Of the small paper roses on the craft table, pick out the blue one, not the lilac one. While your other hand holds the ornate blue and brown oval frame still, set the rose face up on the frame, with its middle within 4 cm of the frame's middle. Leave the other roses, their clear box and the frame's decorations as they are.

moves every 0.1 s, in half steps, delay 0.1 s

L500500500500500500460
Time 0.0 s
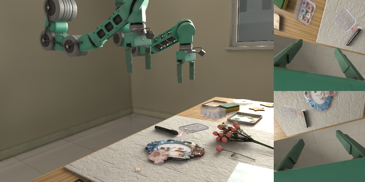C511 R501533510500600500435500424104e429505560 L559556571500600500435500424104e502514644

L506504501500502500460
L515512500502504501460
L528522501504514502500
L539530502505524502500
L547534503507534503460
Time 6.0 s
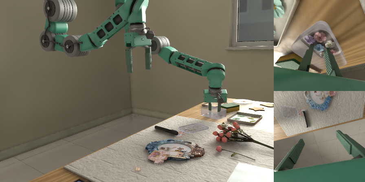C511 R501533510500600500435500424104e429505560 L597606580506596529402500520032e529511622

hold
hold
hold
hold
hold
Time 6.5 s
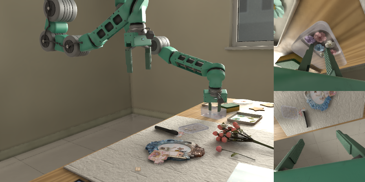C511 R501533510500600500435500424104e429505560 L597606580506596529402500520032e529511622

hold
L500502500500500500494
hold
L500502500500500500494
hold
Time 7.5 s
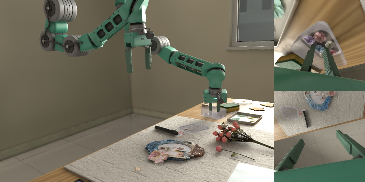C511 R501533510500600500435500424104e429505560 L597606580506596529402500520026e529511622

L498458499
L497440497
L493424490
L489422486
L488440484
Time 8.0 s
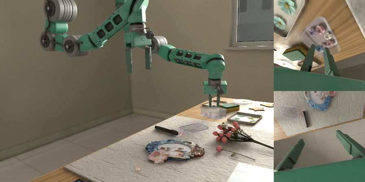C511 R501533510500600500435500424104e429505560 L595591578506596528402500520026e525509625

L488464488
L493486495
hold
hold
hold
B500495495
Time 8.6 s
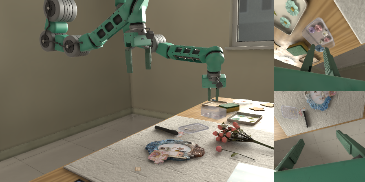C511 R501533510500600500435500424104e429505560 L594586577506596529402500520026e525508624

B500485485
B500470471
B501457457
B502446447
B504439440
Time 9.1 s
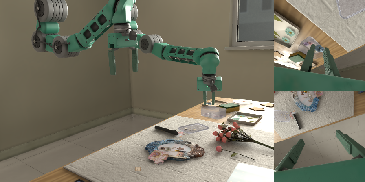C511 R483533496500600500428500430104e418505553 L581586554508596528404500529026e518508611

B507436437
B508437438
B508441442
B507449449
B506459459
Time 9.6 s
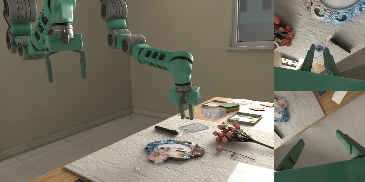C511 R436533465500600500415500447104e385505536 L544586501514596526413500549026e495508571

B504472472
B502487486
hold
hold
hold
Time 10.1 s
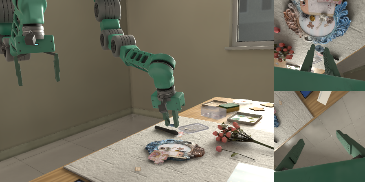C511 R420533459500600500411500454104e371505531 L531587486516596525416500555026e484508556

hold
hold
hold
R512506503500500500460
R524516506498498499460 L499502497
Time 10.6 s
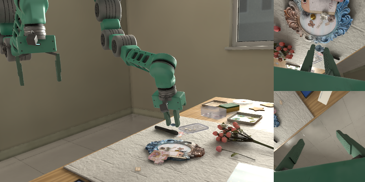C511 R420533459500600500411500453104e372505531 L531586486516596525416500555026e484508556

R547530512495492496460 L500506496500498500500
R568544519492486492500e511544505 L500508496497494501500e502498495
R586554523490482489500e507526505 L498510495497490501500e504502495
R596560525489478486460 L499510493495488502500
R601562525488476484460 L499514493495488502500
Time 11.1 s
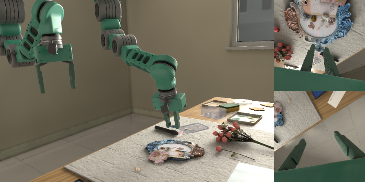C511 R435542462505600495416502445087e374512532 L531588485515596524414500551026e485508555

R603562524486476483460 L500514491495488502500
R602560526486476483460 L499514493495488502500
R602562526486476483460 L497512492495488502500
R602562526488476484460 L498514495495488502500
R602562526488476484500 L498514495497488501500
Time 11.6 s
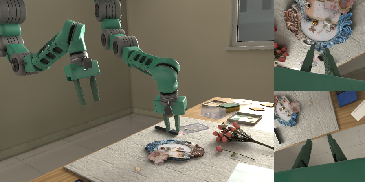C511 R460558468520597486430504429042e377522534 L530592483510597521409501542026e486509554

R604562526485476485500 L498514495497488503500
R602562527485476485500 L497512492495488502500
R603560528486474483500 L497514497495488502500
R602562527488474484500 L498514495495488502500
R598562526488476484500 L498514495495488502500
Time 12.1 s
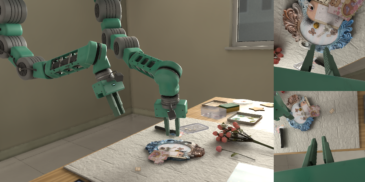C511 R488574475536591481448503414016e384527535 L530595482506598518405500531026e487510554

R598566526487478485500 L498514495495488502500
R593570528490482489500 L496516498496488500500
R585576526492490492500 L496516498497488501500
R567582521 L497514497497490501500
R548582515499498497500 L500514496497494501500
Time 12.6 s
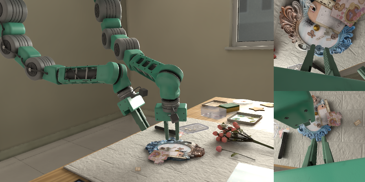C511 R508590481545587480459500409016e393527534 L529599481504599516402500522026e487512554

R525566507 L498514499497496501500
R507546503 L498512499
R496530500 L498508499
R493520501 L500506500
R496510500 L500508500
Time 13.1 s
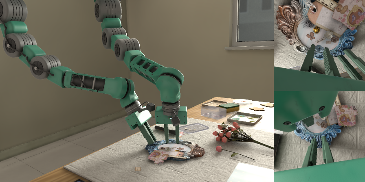C511 R512603482546587480460500409016e399526532 L529601481503599515402500520026e488512554

L500514500
L500514500
L500514500
hold
hold
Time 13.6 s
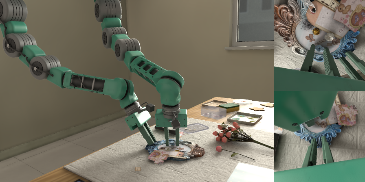C511 R512603482546586480460500409016e399526533 L529604481503599515402500520026e488512553

hold
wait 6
L501500503500500500508
hold
hold
hold
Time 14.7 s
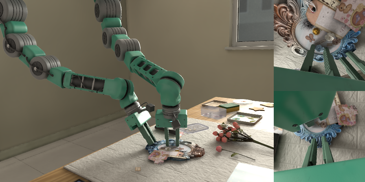C511 R512603482546586480460500409016e399526533 L529604481503599515402500520026e488513553

hold
hold
L498496499
L498488499
L500470500
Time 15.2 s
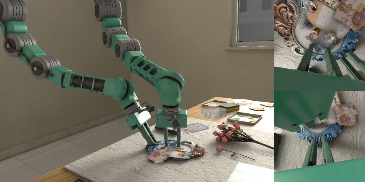C511 R512603482546586480460500409016e399526533 L529604481503599515402500520034e488513553

L503450503
R498502499 L509428515500500500536
R503496499 L519418532
R503486499500500500539e504498495 L529420548e497492542
R503474499500500500500e497502501 L532434556
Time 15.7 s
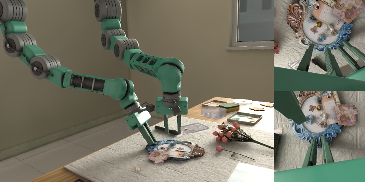C511 R512603482546587480460500409016e399526532 L530591484503599514402500520034e487513558

R491460496 L530450551
R474444495 L519470537
R454434491 L511484520
R441436485
R441452485
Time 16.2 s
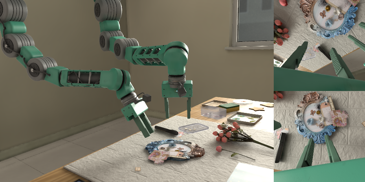C511 R508592482546586480460500409037e393528534 L537580494503599514402500520070e486512566

R455468489 L500500500
R474484495
hold
L500500500
hold
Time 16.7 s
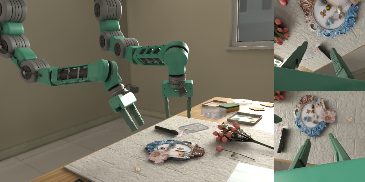C511 R499584479546586480460500409055e386530536 L537579494503599515402500520070e487512566

hold
hold
hold
hold
hold
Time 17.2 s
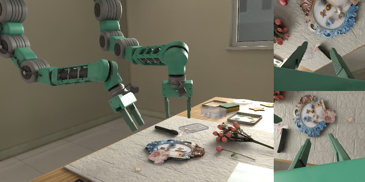C511 R499584479546587480460500409055e386530536 L537579494503599515402500520070e486512566

hold
hold
hold
hold
hold
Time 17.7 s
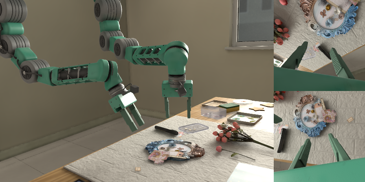C511 R499584479546587480460500409055e386530536 L537579494503599515402500520070e486512566

done
